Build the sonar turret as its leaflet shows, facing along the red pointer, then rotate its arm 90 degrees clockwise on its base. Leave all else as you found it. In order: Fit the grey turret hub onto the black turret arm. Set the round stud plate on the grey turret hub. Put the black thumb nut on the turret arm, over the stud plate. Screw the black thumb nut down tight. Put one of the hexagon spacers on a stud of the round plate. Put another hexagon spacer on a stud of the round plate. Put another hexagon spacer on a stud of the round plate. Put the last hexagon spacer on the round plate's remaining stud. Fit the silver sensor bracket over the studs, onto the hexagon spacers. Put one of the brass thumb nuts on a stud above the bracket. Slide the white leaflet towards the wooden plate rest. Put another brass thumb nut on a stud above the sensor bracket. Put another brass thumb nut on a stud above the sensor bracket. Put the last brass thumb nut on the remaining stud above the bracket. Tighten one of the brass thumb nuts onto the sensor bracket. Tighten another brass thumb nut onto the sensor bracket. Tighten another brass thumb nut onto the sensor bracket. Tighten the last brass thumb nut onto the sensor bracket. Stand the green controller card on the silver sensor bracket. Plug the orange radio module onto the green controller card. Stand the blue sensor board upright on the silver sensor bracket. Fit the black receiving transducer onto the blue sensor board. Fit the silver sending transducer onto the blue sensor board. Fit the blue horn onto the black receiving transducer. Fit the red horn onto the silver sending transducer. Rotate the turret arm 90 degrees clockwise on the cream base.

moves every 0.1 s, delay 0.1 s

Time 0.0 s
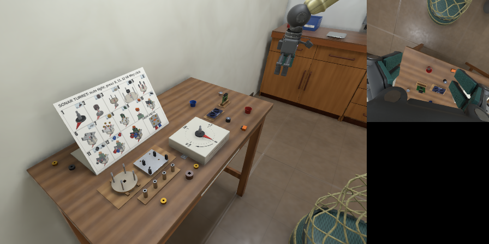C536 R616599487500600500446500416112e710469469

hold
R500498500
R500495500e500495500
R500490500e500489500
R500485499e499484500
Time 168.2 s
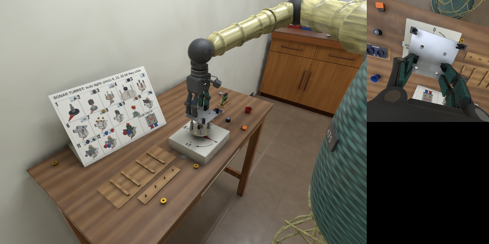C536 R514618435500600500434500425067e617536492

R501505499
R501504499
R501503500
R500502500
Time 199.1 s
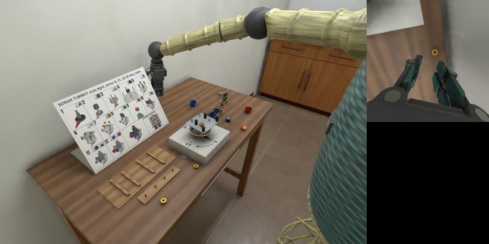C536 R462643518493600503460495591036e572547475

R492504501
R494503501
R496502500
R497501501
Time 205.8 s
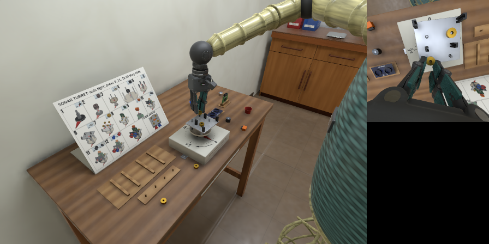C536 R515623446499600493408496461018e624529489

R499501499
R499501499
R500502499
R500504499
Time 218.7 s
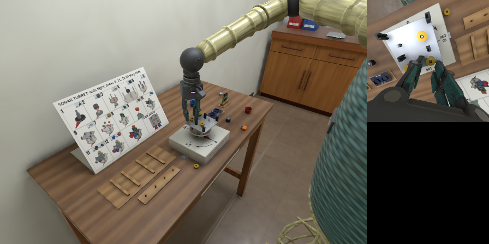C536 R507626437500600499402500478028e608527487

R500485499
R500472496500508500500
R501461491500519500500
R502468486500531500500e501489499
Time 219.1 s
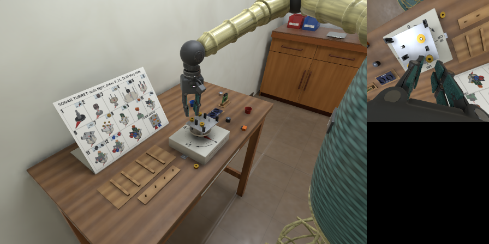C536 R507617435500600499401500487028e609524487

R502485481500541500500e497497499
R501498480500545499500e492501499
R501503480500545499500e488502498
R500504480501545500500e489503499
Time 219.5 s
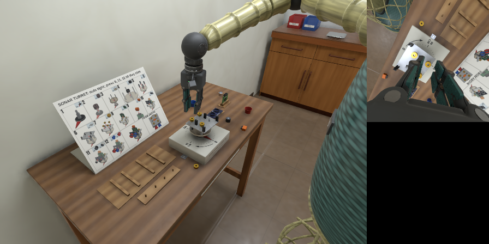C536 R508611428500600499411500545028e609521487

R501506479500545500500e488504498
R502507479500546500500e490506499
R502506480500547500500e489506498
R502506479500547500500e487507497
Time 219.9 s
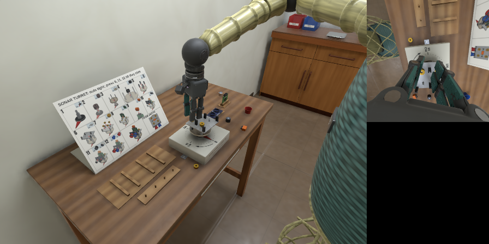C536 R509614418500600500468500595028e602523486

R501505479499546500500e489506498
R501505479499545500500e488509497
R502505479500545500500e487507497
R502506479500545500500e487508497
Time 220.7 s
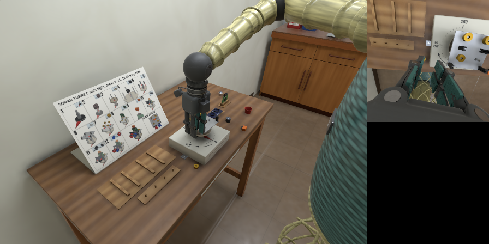C536 R510618402500600500582500557028e592530484

R502515478500546500500e485517495
R501526479500546500500e484527493
R501537482500540500500e487532494
R501544489500527500500e490533493
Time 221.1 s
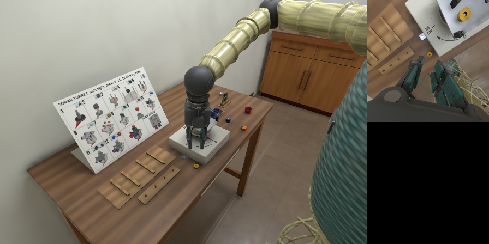C536 R510627392500600500600500492028e586537482

R501543494500514500500e496529496
R501532497500506501500
R501520499
R500508499
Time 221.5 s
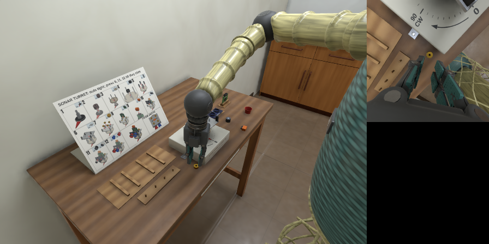C536 R511644390500600500596500473028e583550479

hold
hold
hold
R500508500499500500508
R500517499
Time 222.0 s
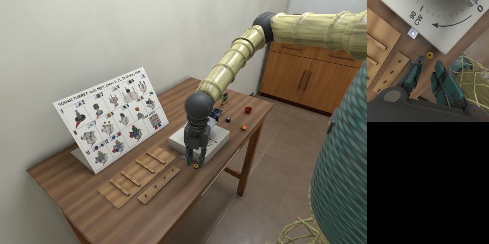C536 R510644390499600500596501473028e583551479

R500523500
R499524500
R500521499
R500514499
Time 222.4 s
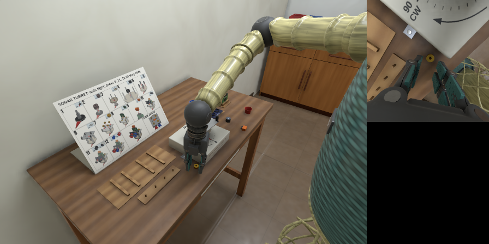C536 R510653390500600499596500473036e582555478

R500507499
hold
R500500500
hold
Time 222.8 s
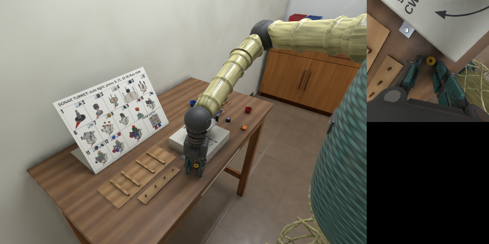C536 R510657390500600499596500473036e582557477

R500499500500500500464
hold
hold
hold
R500499499
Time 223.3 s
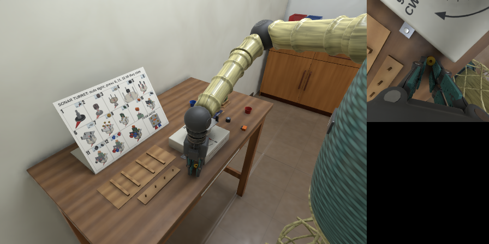C536 R510657390500600499596500473018e582557478

R500491499
R500479500
R500465501500499500500e505483505
R501454503e507478506
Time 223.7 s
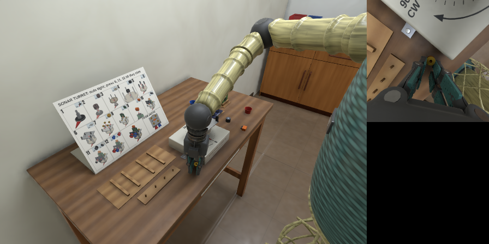C536 R510653390499600499596500473018e582555478

R504446508500497499500
R506442514500495499500
R509443522500493499500
R514449530500490499500e538468513
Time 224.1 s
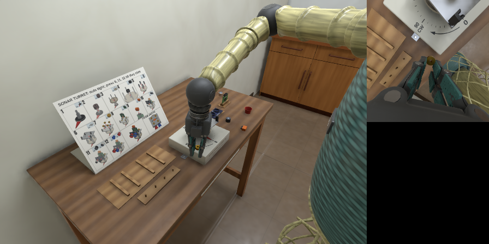C536 R512627395499600499598501479018e591537483

R519460540500487500500e550475513
R522472549501484500500e558480512
R524481553501482499500
R523488552500483499500
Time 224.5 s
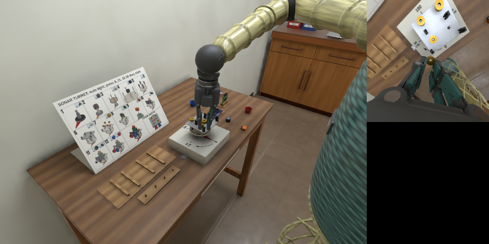C536 R521611413499600500600501500018e615528488

R517505539500487499500e542502503
R510518523501492500500
R504524510501496500500
R500519503
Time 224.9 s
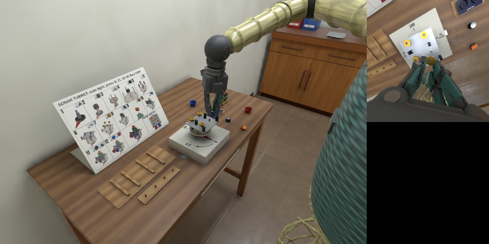C536 R528615427500600500599500517018e627530489

R500514499
R500509498
R500506499
R500504500
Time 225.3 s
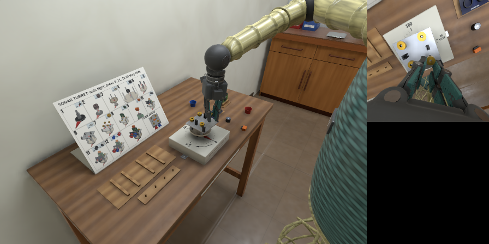C536 R528621427500600500599500517018e626532489

R500503500
R500502499
hold
hold
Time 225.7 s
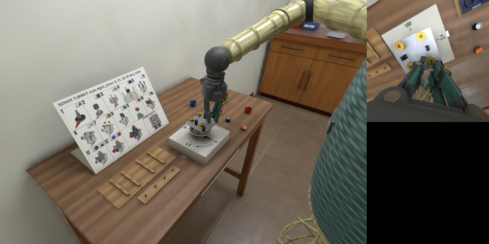C536 R528622427500600500599500517018e626532489

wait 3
R499500500
R499501500
R499503500
R499504500
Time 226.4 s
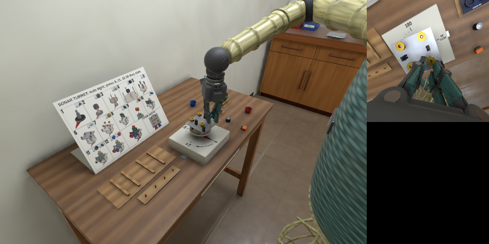C536 R527622428500600500599500517018e626533489

R500503499
R500502498
R500501499
R499501500
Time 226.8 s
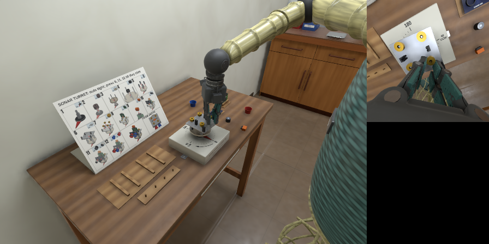C536 R527624428500600500599500517018e625533489

R499502500
R500502500
R500501500
R500501499
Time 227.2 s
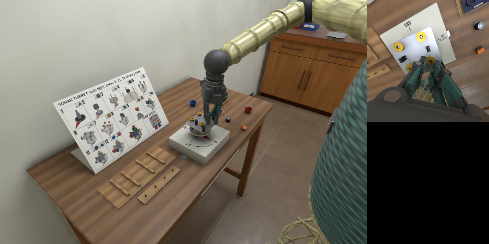C536 R527624428500600500599500517018e625533489

R499502499
R499504499
R499505499
R499506499
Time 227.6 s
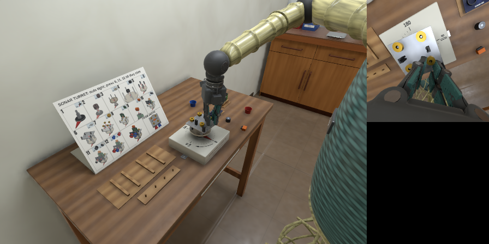C536 R527626428500600500599500517018e625534489

R499505499500500500500
R499500499
hold
hold
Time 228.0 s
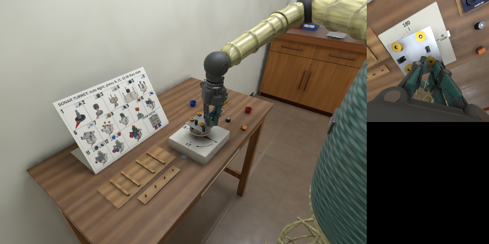C536 R527626428500600500599500517018e625534489

hold
hold
hold
R500500500500500500500
hold
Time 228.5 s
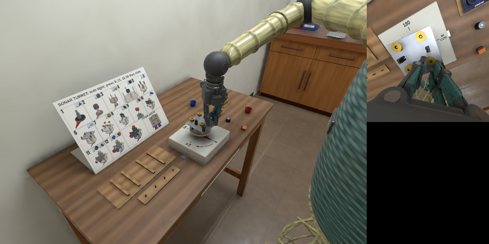C536 R527626428500600500599500517018e625534489

hold
hold
R499500499500500500514
R499500499500500500510
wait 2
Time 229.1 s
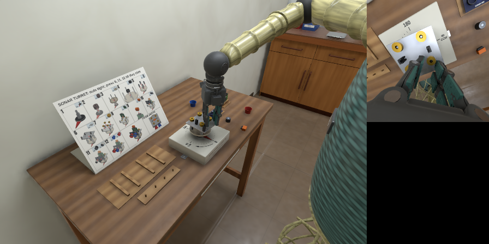C536 R527626428500600500599500517029e624534489

R501500500
R500493500
R500483500
R500481498500512500500
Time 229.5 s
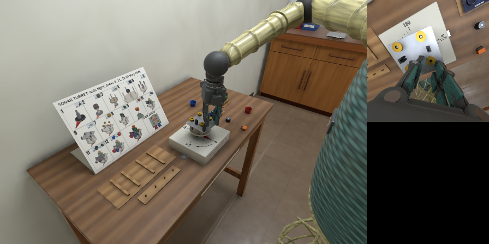C536 R527625428500600500599500517028e625533489

R500487495500529500500
R500495494500538500500e500503500
R500501495500538500500e499506500
R501504496500531499500e498507500
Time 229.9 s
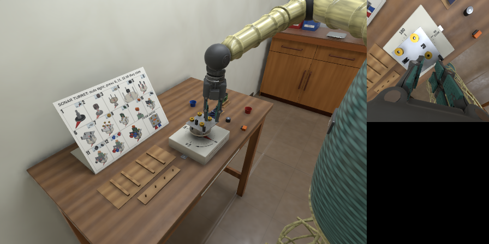C536 R527619426500600500598500481028e625531489

R500503497500523500500
R500502497500516500500
R500501498500510500500
R500501499500506500500
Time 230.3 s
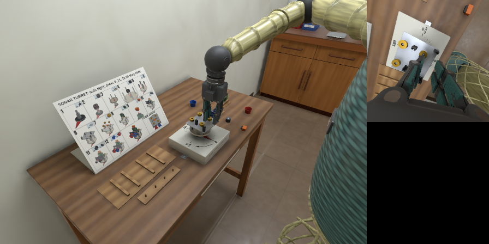C536 R528620425500600500584500445028e625534489

R500500499500504500500
R500500499500503500500
R499500499500503500500
hold
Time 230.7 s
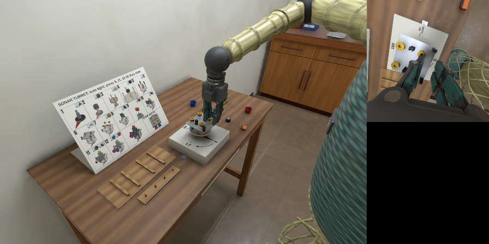C536 R528621425500600500580500441028e625534489

hold
hold
R500500500500500500472
hold
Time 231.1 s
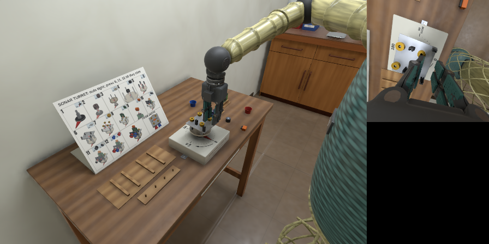C536 R527621425500600500580500439028e624534489

hold
hold
R500501499
R500507499500502500500
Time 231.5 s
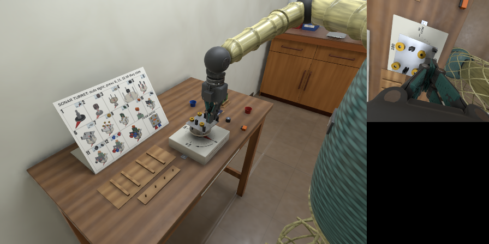C536 R527621425500600500579500439000e625534489

R500513499
R499514499500501500500
R501512500
R507506504
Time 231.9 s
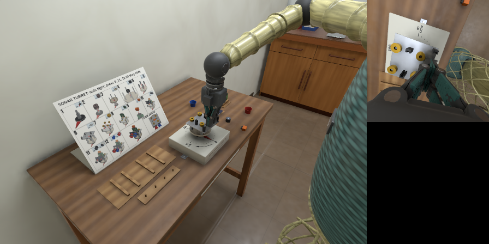C536 R527626425500600500578500438000e624536489

R510501507
R503499508
R493500504
R485500493
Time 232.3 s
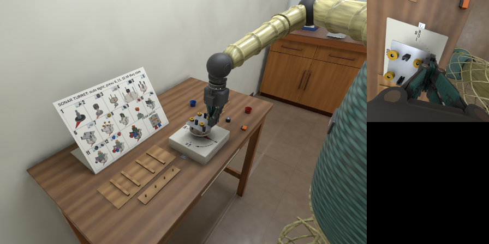C536 R529627428500600500578500438000e627536489

R487500487
R501500497e503504500
R512500508
R509500511
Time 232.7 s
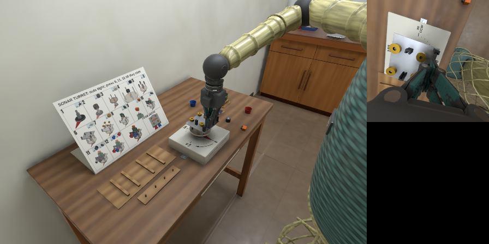C536 R529627426500600500578500437000e626537489

R496499506
R486500492
R486500486
R500500496
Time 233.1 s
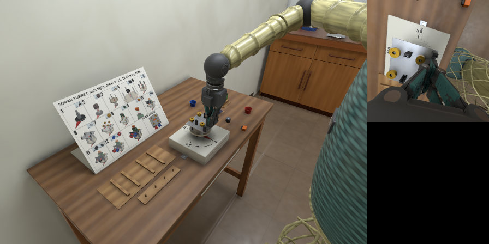C536 R527627425500600500578499437000e624536489

R513500508
R510499511
R497499505
R485500491
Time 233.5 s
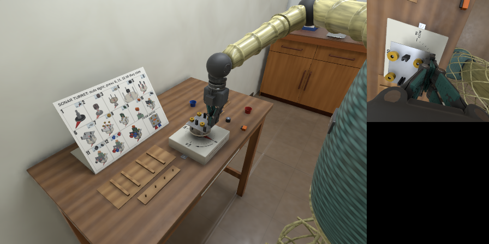C536 R529627428500600500578500438000e626536489

R486501485
R501501495
R514500507
R510500511e515502500
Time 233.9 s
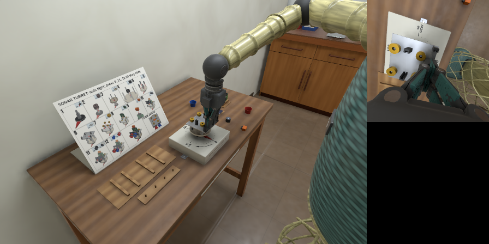C536 R528627425501600500578500438000e623536489

R496500506e501504500
R485500492
R486499485
R501499495
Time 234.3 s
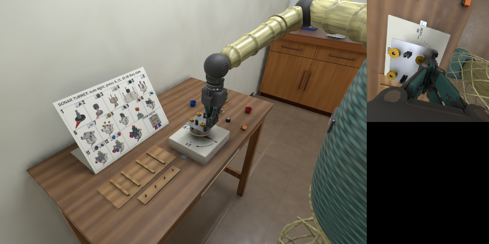C536 R526627425501600500578499438000e622537489

R513499507
R510500512
R497500506
R486500492
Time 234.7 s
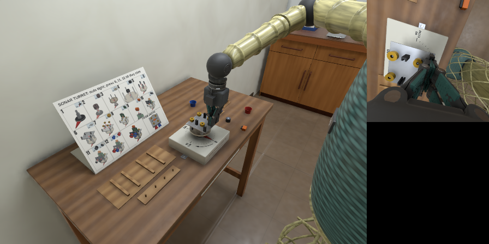C536 R530627428500600500578500438000e627536489

R486500485
R500500494
R512500507
R509500512
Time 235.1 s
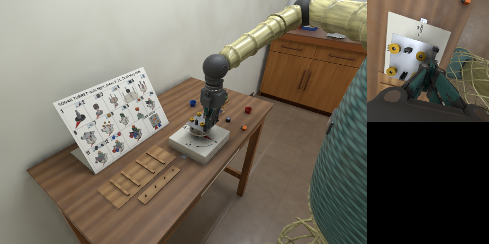C536 R528627425501600500578500438000e623536489

R497500507
R486500492
R486500485e483505499
R500500494
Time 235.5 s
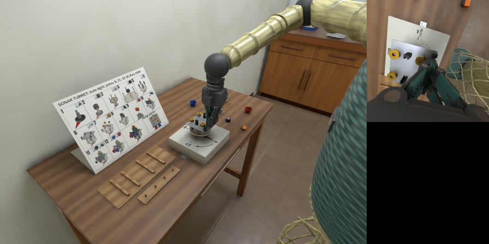C536 R527627426500600499578499437000e624536489

R512499506
R509499511
R497500506
R486501493
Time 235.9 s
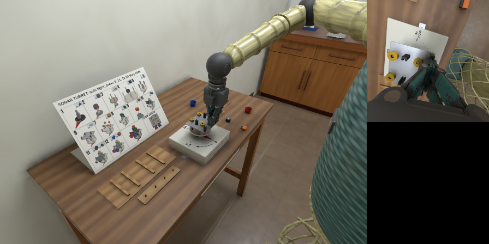C536 R530627428500600500578500438000e627536489

R486500485
R500500493
R512499505
R509499511
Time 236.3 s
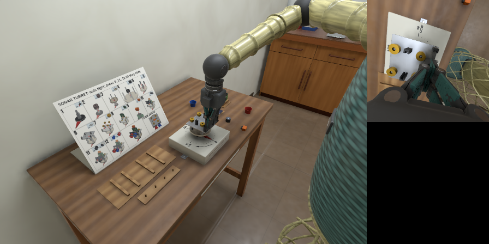C536 R529627426500600500578500438000e626536489

R497500507
R486501492
R484500483
R493500486e491506499
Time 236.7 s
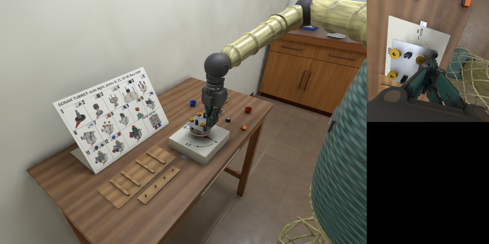C536 R527627426500600499578499437000e624536489

R502500495e505504500
R507500502
R505500505
hold
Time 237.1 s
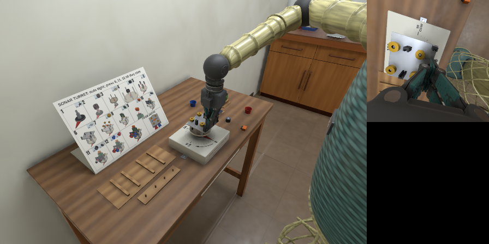C536 R527627424500600500578500438000e623537489

hold
hold
R500499499
hold
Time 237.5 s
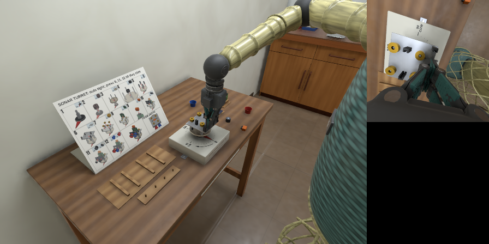C536 R527627424500600500578500438000e623537489

hold
hold
hold
R500499498
